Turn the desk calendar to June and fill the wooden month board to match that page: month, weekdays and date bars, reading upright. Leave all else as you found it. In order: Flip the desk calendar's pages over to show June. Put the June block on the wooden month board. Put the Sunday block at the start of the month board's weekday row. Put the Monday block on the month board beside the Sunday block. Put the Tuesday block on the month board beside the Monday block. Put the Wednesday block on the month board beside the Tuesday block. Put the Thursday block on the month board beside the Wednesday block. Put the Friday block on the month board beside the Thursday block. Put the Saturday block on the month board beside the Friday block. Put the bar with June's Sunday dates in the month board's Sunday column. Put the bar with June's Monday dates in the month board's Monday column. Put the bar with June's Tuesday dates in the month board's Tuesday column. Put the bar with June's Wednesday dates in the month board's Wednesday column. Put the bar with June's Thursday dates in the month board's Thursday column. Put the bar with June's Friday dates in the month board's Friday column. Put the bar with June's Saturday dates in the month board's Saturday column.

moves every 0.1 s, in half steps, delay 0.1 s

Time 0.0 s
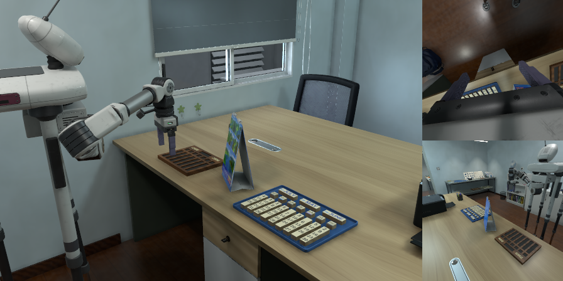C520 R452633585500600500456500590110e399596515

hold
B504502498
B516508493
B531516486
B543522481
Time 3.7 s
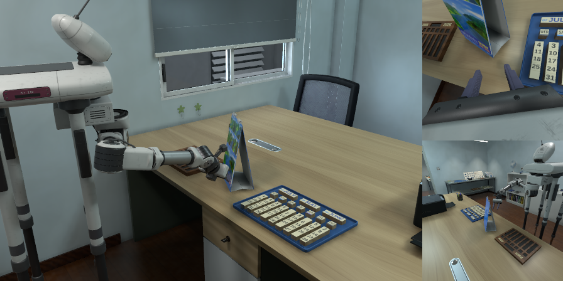C520 R503681622530567568585513449050e418616526

R492528537502502500500
R495520525
R497510512
R498504504
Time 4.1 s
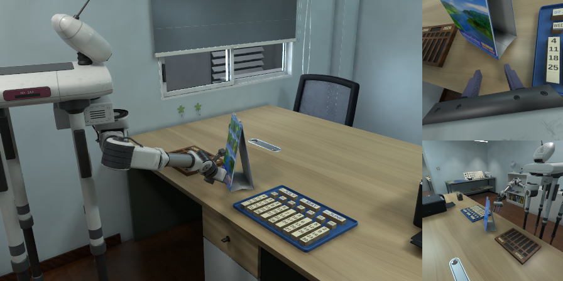C520 R502685628531566569585514449050e423614528

hold
hold
hold
R508514515
R513528531
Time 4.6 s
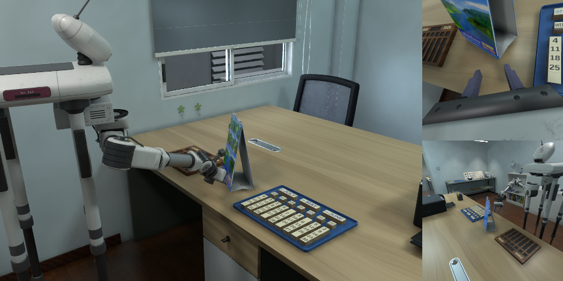C520 R502686629531566569585514449050e424614528

R517536544500498502500
R517536544
R515532543502498500500
R512526535
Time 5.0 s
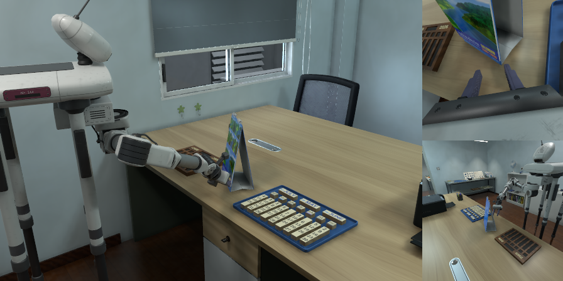C520 R505693638529566569585515450050e437613534

R507518527
R506512519
R501506512
hold
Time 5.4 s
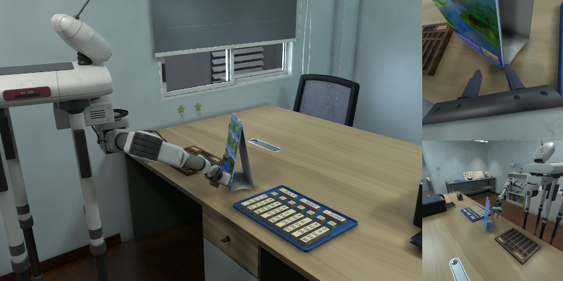C520 R506696642529565570585515450050e443611538

hold
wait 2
R502500502
hold
R502502504
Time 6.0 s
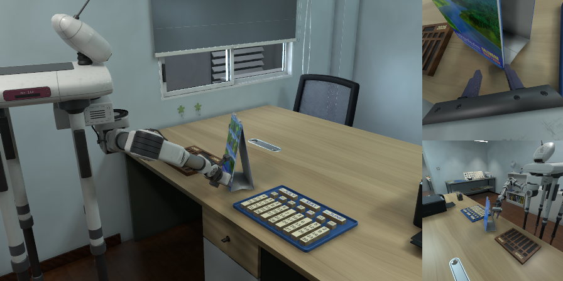C520 R506696642529565570585515450050e444611538

R502502504
hold
R500500504
R500500504
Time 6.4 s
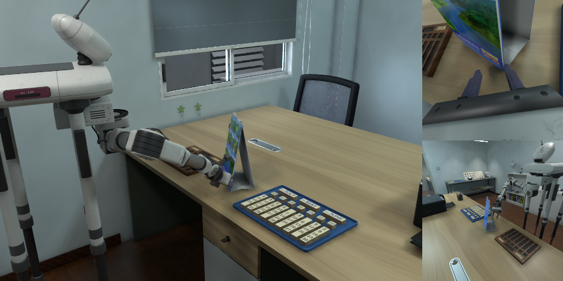C520 R507696643530565570585515450050e445610539

hold
hold
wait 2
R498500498
R498500496
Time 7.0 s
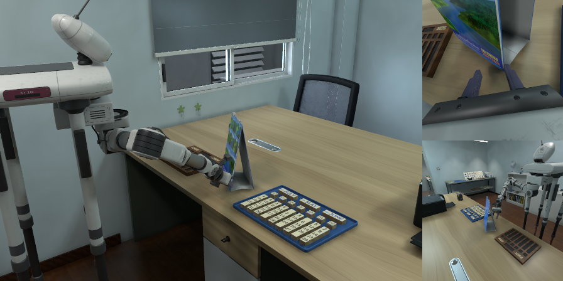C520 R507696643530565570585515450050e445610539

hold
R500502502
R502502504
R502500504
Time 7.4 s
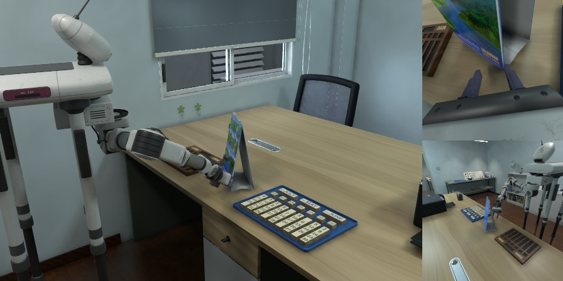C520 R506697643529565570585515450050e445610539

hold
hold
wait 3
R498500498
R496498496
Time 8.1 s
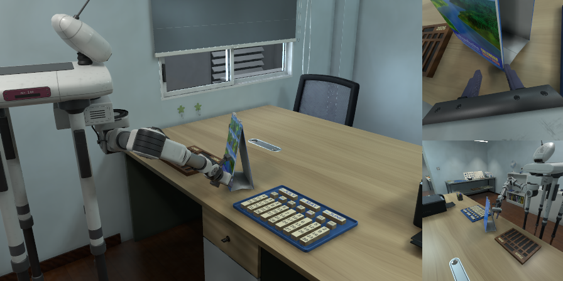C520 R507696643530565570585515450050e445610539

R498498496
R502498502
hold
R502502504
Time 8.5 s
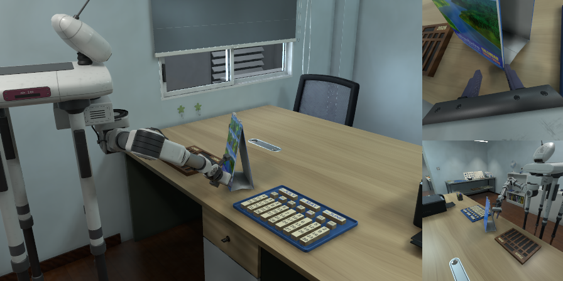C520 R507696643529565570585515450050e445610539

R500502502
hold
hold
hold
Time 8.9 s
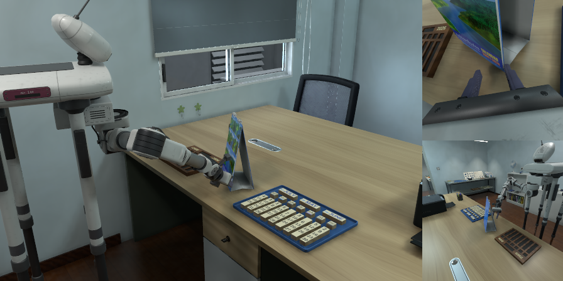C520 R507696643530565570585515450050e445610539

hold
R498500498
R497500494
R498500496
R502502502
R503502506
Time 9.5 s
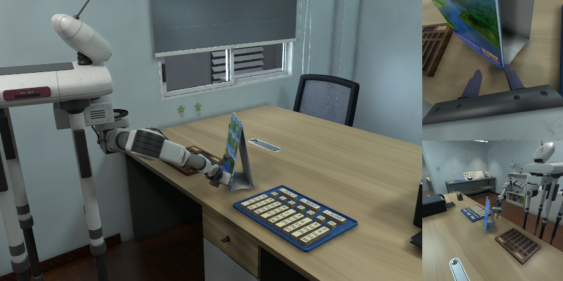C520 R506696643529565570585515450050e444610539

hold
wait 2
R500500502
hold
hold
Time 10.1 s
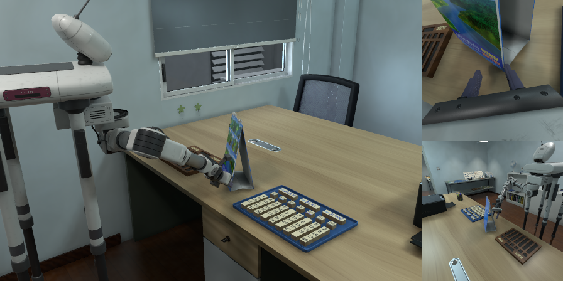C520 R507696643530565570585515450050e445610539

hold
R498500502
hold
R496500502
R494498503
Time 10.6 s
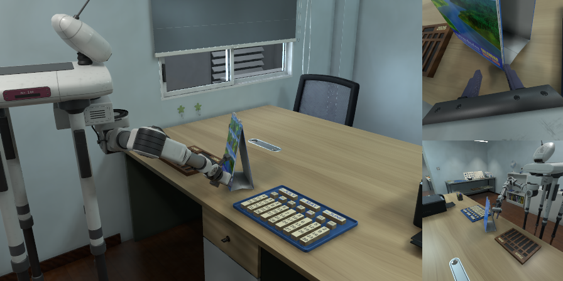C520 R506696644530565570585515450050e445609540

R492498503
R490498503
R488498503
R486498504
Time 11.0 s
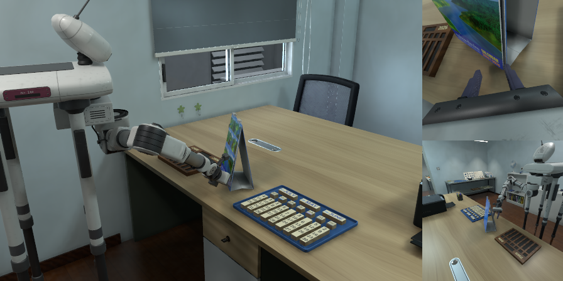C520 R504696644530565570585515450050e446606541

R488498501
hold
R500500500
hold
hold
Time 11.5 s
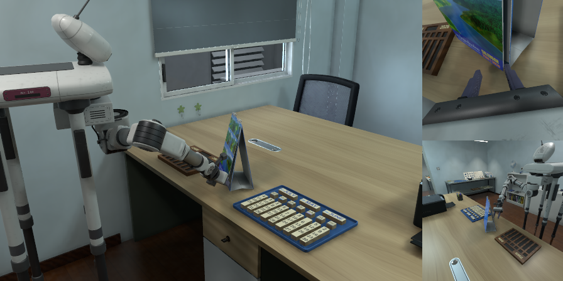C520 R503696644529565570585515450050e446604541

hold
R504502500
R510502497
R511502493
R509502489
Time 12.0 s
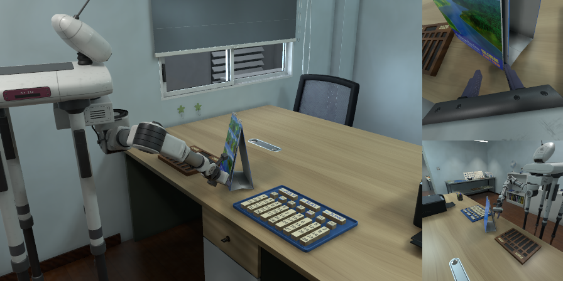C520 R504696644529565570585515450050e445607540

R505502491
R506500495
R504500498
hold
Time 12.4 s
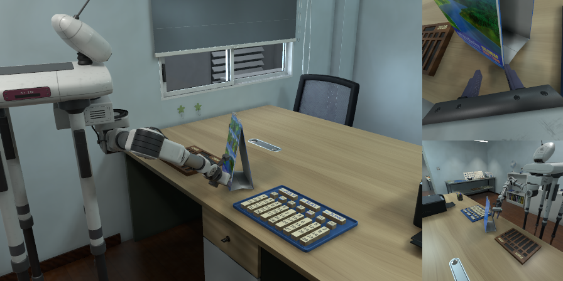C520 R506696642529565570585515450050e444610538

hold
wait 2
R500500502500502500500
R502500504
R503500506500502500500
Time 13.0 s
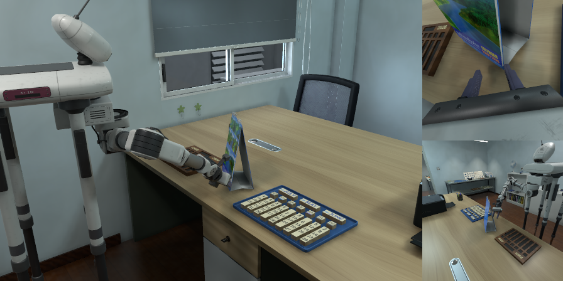C520 R505696643530565570585515449050e445608539

R503500506
R501500506
R500500504
hold
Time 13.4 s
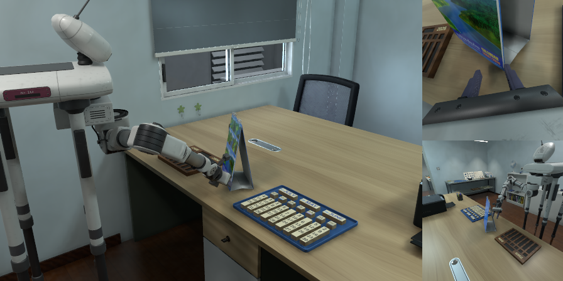C520 R506696644530565569585515449050e446606541

hold
hold
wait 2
R500498498
R500498496
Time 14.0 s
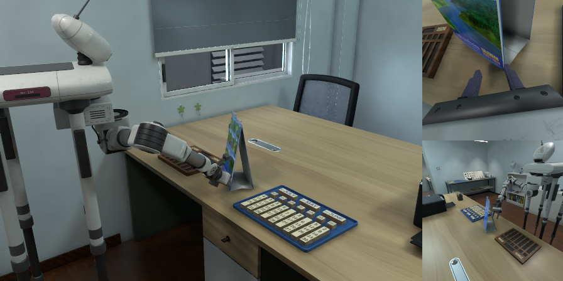C520 R506696644530565569585515449050e446606541

hold
R502500502
hold
R502500504
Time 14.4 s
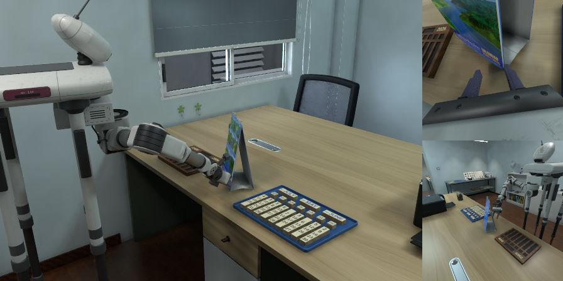C520 R506696644530565569585515449050e446607541

hold
R500500502
hold
hold
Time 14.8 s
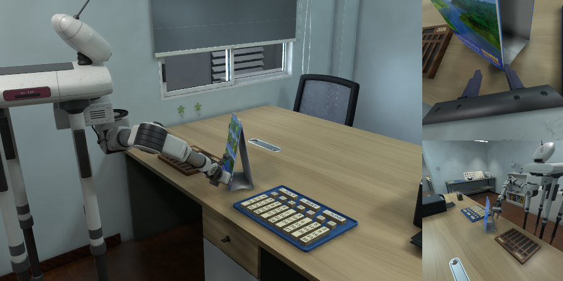C520 R506696644530565569584515449050e446606541

hold
R498500502
hold
R496500502
R494498503
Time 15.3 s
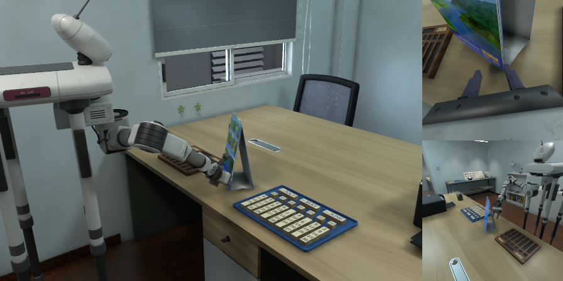C520 R506696644530565569584515449050e447605542

R492498503
R490498505
R486498504
R484498504
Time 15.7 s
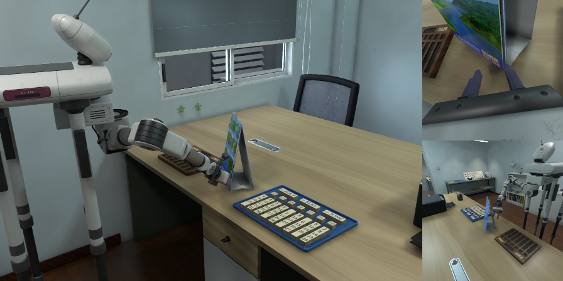C520 R504696645530565569585515449050e447602543

hold
hold
hold
hold
hold
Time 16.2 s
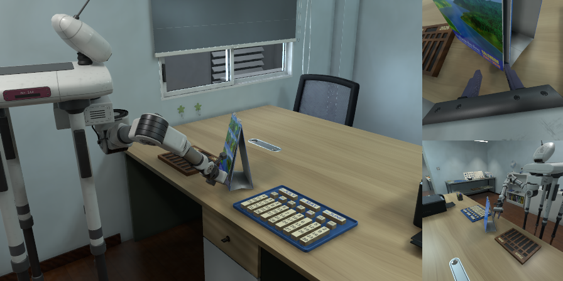C520 R503695645530565569585515449050e447600544

R504500500
R508502497
R511502493
R511502489
R507502491
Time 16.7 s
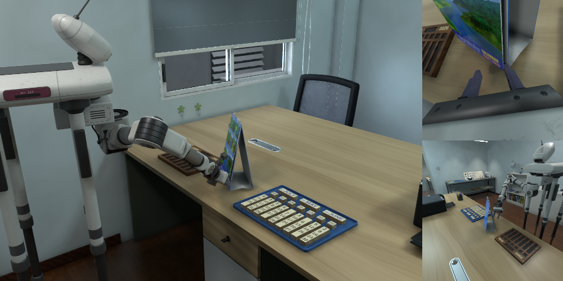C520 R504696644530565569585515449050e446605541

R506500495
R502500498
hold
hold
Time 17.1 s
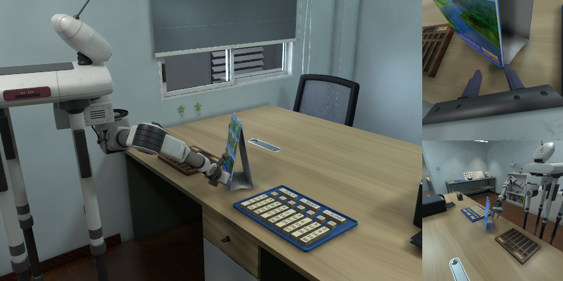C520 R505696643530565569585515449050e445606540

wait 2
R500500502
R502500504500502500500
R503502506
R503502506
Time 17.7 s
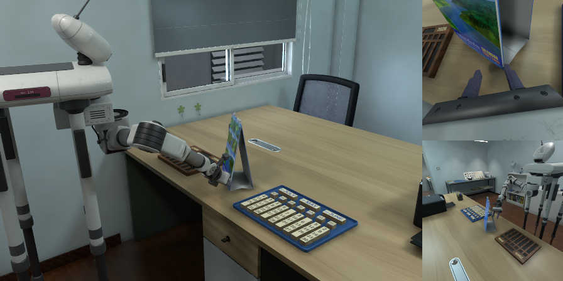C520 R505696644531565569584515448050e446604542

R502500504
R502500504
hold
hold
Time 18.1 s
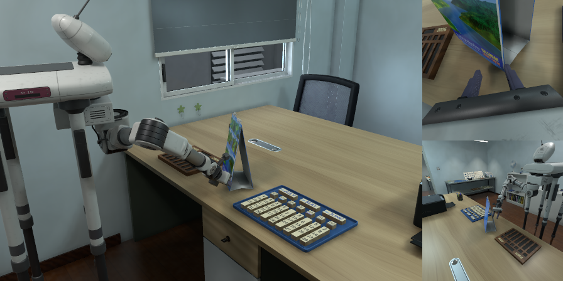C520 R506696644531565569584515448050e448603543

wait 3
R498500500
R496500502
R496498502
R494498503
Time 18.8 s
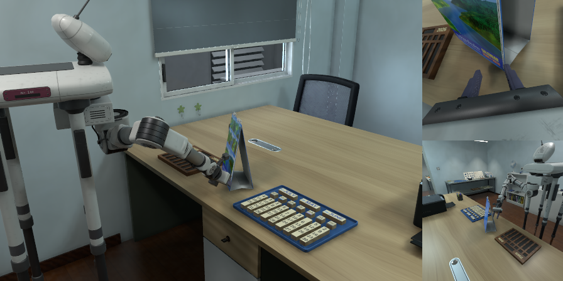C520 R505696645531565569584515448050e448602544

R492498503
R490498503
R488498503
R486498504
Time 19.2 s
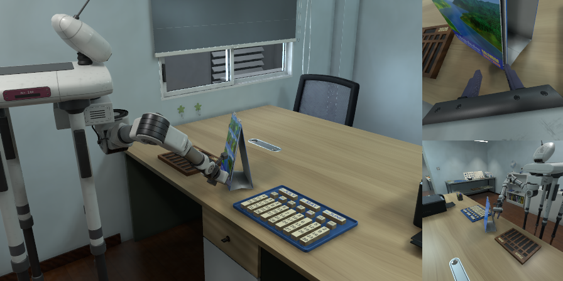C520 R503695645531565569584515448050e448599545

R488498503
hold
R500500500
hold
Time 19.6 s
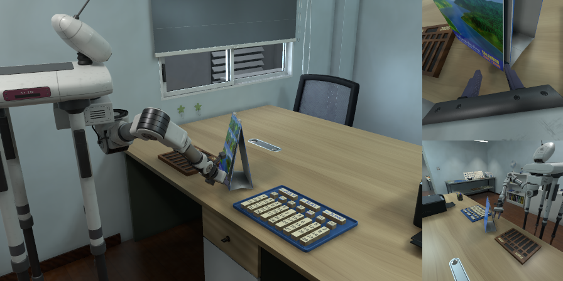C520 R502695645531565569584515448050e448596547

hold
hold
R506502499
R510502497
R511502495
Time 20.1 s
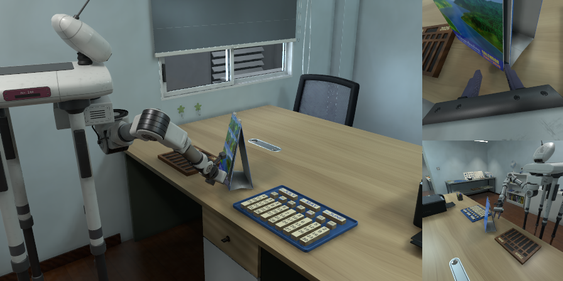C520 R503695645531565569584515448050e448598546

R509502491
R507502491
R505500493
hold
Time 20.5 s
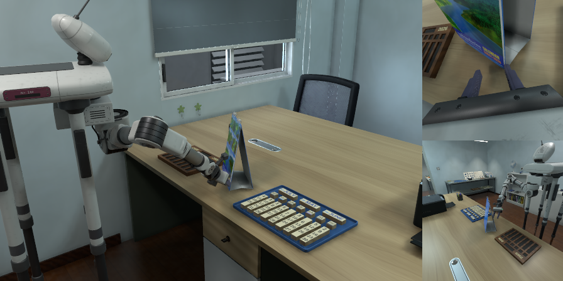C520 R505696644531565569584515448050e446603542

hold
hold
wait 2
R502502502
R502502504500502500500
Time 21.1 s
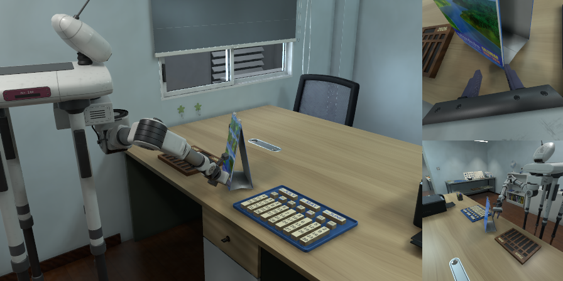C520 R505696644531565569584515448050e446603542

R503502506
R503500506
R503500506
hold
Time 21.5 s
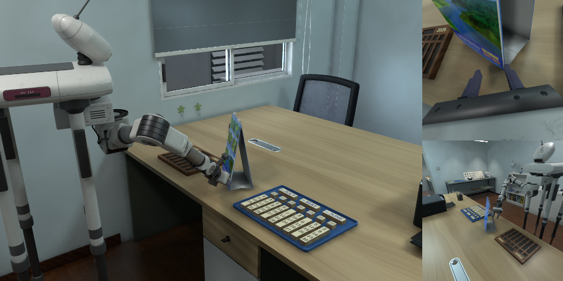C520 R505696645532565569584515447050e449600545

R500500502
hold
hold
R500500502
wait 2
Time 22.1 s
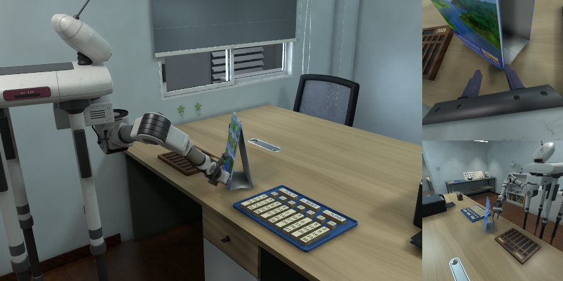C520 R506696645532565569584515447050e449600546

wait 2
R498500502
R496500502
R494498503
R492498503
